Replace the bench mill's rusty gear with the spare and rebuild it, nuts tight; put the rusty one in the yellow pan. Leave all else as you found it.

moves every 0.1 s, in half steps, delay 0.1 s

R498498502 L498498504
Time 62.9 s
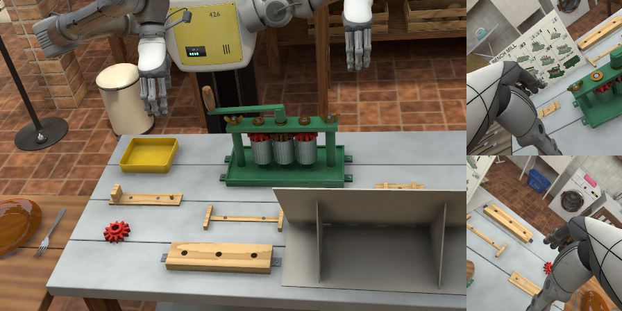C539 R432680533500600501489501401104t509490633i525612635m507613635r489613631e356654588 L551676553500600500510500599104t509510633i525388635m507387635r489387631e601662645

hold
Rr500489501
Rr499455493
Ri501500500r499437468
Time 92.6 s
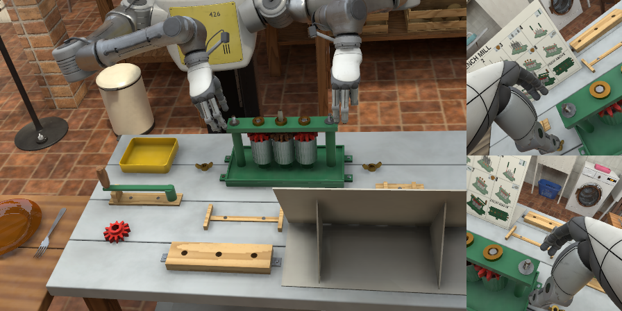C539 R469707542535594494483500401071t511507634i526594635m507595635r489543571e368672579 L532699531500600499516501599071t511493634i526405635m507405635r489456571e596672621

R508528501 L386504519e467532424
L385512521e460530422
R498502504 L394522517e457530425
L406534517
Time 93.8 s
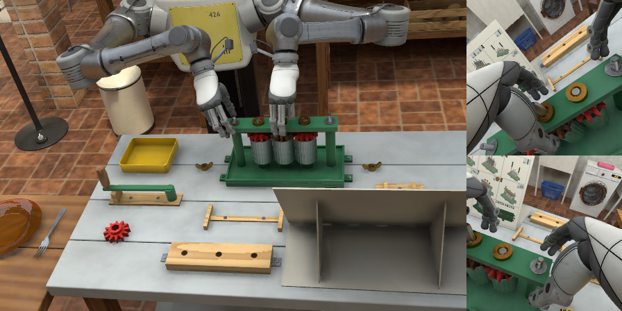C539 R469710541537593494483500401071t511507634i526594635m507595635r489543571e368675579 L502710536500600500516500599072t511493634i526405635m507405635r489456571e584684600

R498502502t501503500i500495500m500497500 L500502502502500498500t501495500i500504500m500503500
R500504502t501507500i500492500m500493500 L500506502t501492500i500508500m500507500
R498504502t502510500i500489500m500490500 Lt502489500i500510500m500510500
Rt502511500i500489500m500489500 Lt502489500i500511500m500511500
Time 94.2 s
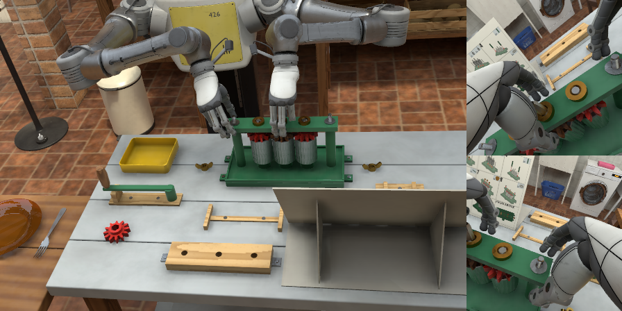C539 R469711541537593494483500401058t512513634i526587635m507589635r489543571e368676579 L502711536500600501516499599058t513486634i526413635m507412635r489456571e584684599

Rt502510500i500489500m500489500 Lt502489500i500511500m500511500
Rt502510500i500489500m500489500 Lt501491500i500511500m500511500
Rt500498500i500501500 Lt499504500i500504500m500507501
Rt501514498i499494499m500494498r500500499 Lt501486498i499506499m500504499r500500499
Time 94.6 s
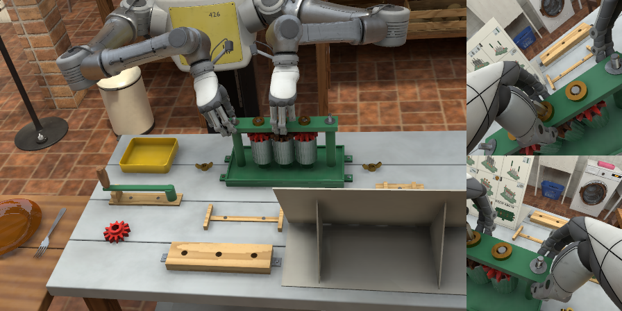C539 R469711541537593494483500401045t513518634i526580636m507579636r489543571e368676579 L502711536500600501516499599045t513483634i526421636m507421636r489456571e584684599

Rt503531492i498487497m499488495r500500497 Lt503469492i498513497m500511496r500500497
R500498504t505543485i498480494m499482492 Lt505456485i498519495m499516493
Rt504541486r500500497 Lt504459486m499517493r500500497
Rt505542485i498477494m500478492r500500497 L498498502t505457485i497523494m499521493r500500497
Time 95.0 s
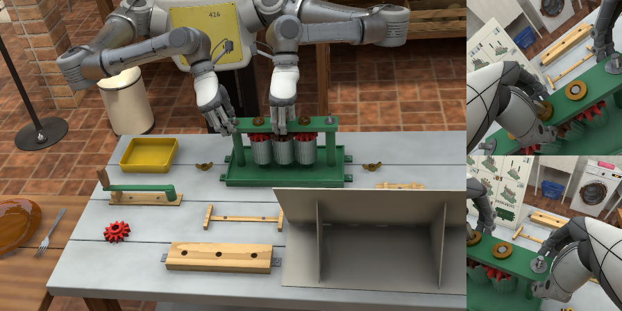C539 R469711541537593494483500401042t514521634i526579635m506579635r489544568e368676579 L502711536500600501516499599042t514479634i526421636m506421635r489456568e584684599

Rt504542485r500500497 L498496502t505458485m500521492r500500497
R500488502t504542485r500500497 L498490502t505458485r500500497
R500480502t504542485r500501497 L498482502t505457485r500499497
R500472504t504542485r500501497 L498472504t505457485r500499497
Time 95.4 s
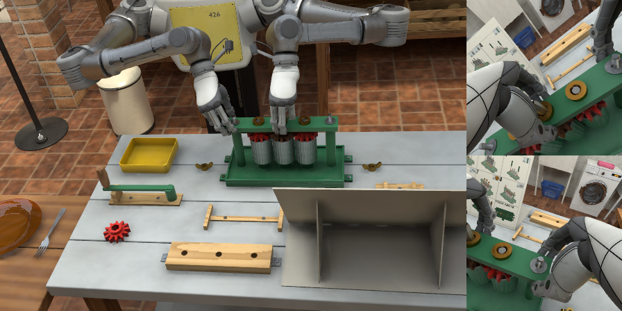C539 R469710541537593494483500401042t514521634i526579635m508579635r489544564e368675579 L502711536500600501516499599042t514479634i525421636m507421635r489456564e584683599

R498468504t504542484r500501497 L498466504t505457484r500499497
R498466504t504542484 L496458504t505457484
R498464504t504542485r500501498 L496450504t505457484r500499498
R498460504t504542485 L498446502t505457484
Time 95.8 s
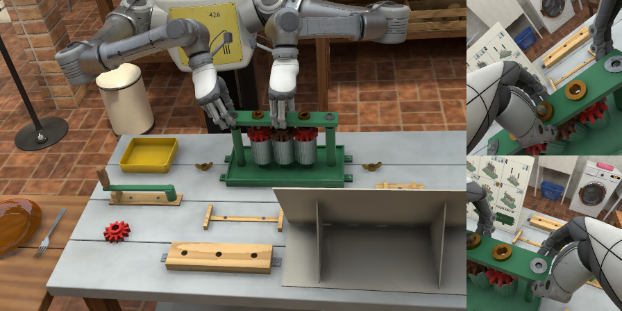C539 R469704541537593494483500401042t514521634i526579635m508579635r489545561e369671579 L502704536500600501516499599042t514479634i525421636m507421635r489455561e583680599

R500456504t504542485r500502499 L498446502t505457484r500499499
R500460504t505542485 L498452504t505457484
R500468504t505542485 L498460504t505457484r500499500
R498480504t505542485 L496474504t505457484
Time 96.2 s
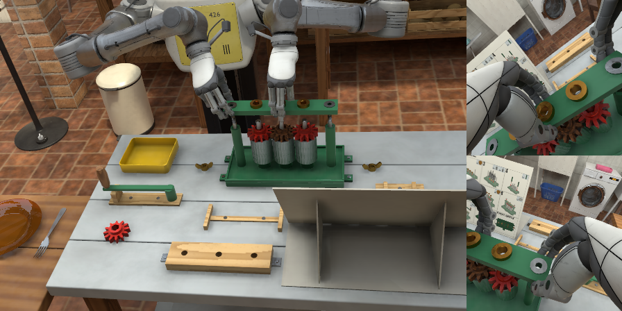C539 R469696541537593494483500401042t514521634i526579635m508579635r489547560e369666580 L502696536500600501516499599042t514479634i525421636m507421635r489454560e582676598

Rt505542485 L496486504t505457484
Rt505542485 Lt505457484
Rt505542485 Lt505457484
R500498504t503533490i498483496m499484495 L498490504t505457484
Rt501511498i499494499m499494499 Lt505457484
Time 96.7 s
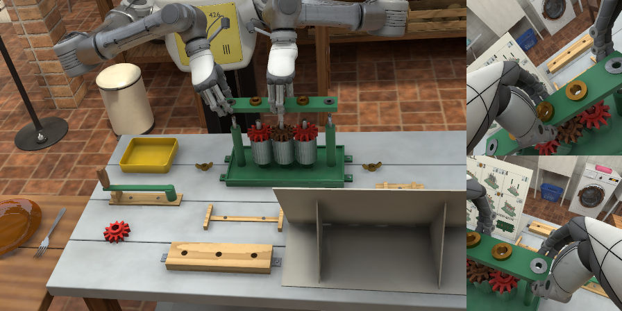C539 R469695541537593494483500401042t514521634i526579635m508579635r489547560e369666580 L502695536500600501516499599042t514479634i525421636m507421635r489453560e582676598

R500496504t500499500i500501500m500501500 L498488502t505457484
Lt505457484
R498496502i500501500 Lt505457484
Rt500500499i500501500m500501500 L508490503t505457484m498521492
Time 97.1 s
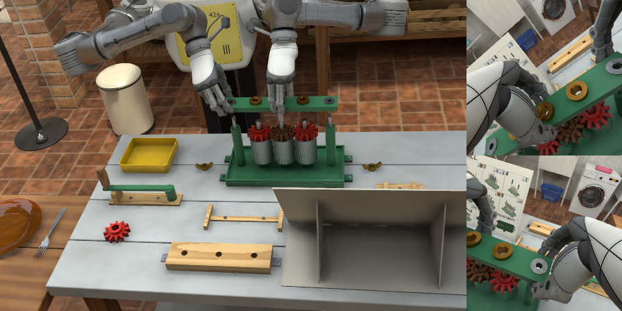C539 R469695541537593494483500401046t513518634i526581635m508581636r489547560e369666580 L502695536500600501517499599042t514479634i526421636m507421635r489453560e582676597

R500498504t500498500i500503500m500503500 L522490500t505457484
R510504503500500504500t499494500i500507500m500507500r500499503 L545490496t504457484
R522510500499498508500t499493500i500509500m500509500r500497506 L565490493t504457484
R545522494501498514500t499492500i500510500m499510500r500497507 L586490489t504458484i498523493
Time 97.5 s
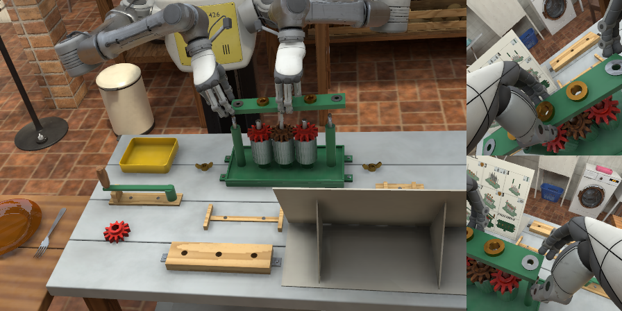C539 R472697541534594494484500401060t512513634i526589636m508589636r489545565e372665579 L513695534500600501517499599042t514479634i525421636m506421635r489453560e586675604

R567534491502496520500t499492500i500510500m499510500r500498507 L594490487500500498500t504457484
R584542488504496524500t499491500i500510500m500510500 L600490486t504458484
R588546489503496526500t499494500i500506500m500506500r500500503 L600490486t504458484
R583548490501494526500i500502500m500502500r500500502e622508502 L598490488t504457484
